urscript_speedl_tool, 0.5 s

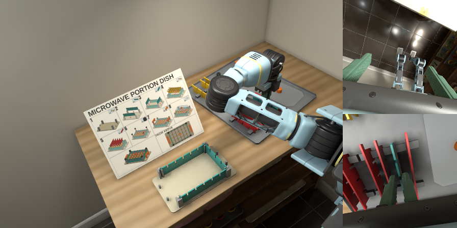R 314 839 884, 0 100 0, 79 0 61, 13. L 423 658 -24, 0 100 0, -64 0 77, 110. Base. Camera 905, -9 70 71, 99 13 0

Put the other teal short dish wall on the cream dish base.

speedl(in_tool([0.001, 0.001, 0.040, 0.00, 0.00, 0.00]), a=5) # right
rq_move(224) # right
speedl(in_tool([0.000, 0.000, 0.000, 0.00, 0.00, 0.00]), a=5) # left
rq_move(0) # left
set_base([0.000, 0.000, 0.000])
